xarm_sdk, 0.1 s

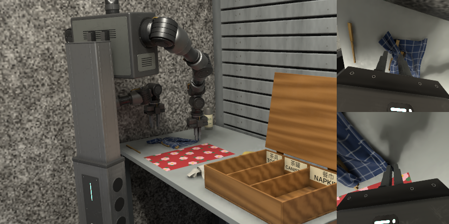R 559 -95 28, 4 4 -100, 82 -58 1, 7. L 450 121 107, 2 5 -100, 91 -42 0, 28. Base. Camera -1256 -1229 639, 79 58 -21, 58 -81 -6
right.set_servo_cartesian([558.9, -95.2, 28.4, 179.4, -3.0, 54.8])
right.set_gripper_position(54)
left.set_servo_cartesian([450.4, 120.7, 107.3, 179.9, -2.9, 64.9])
left.set_gripper_position(219)
base.move(0.0, 0.0, 0.0)

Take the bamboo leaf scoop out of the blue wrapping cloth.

right.set_servo_cartesian([558.7, -95.3, 28.1, 179.4, -3.0, 54.8])
right.set_gripper_position(56)
left.set_servo_cartesian([452.3, 122.1, 102.2, 179.9, -2.9, 64.9])
left.set_gripper_position(180)
base.move(-0.1, 0.0, 0.0)
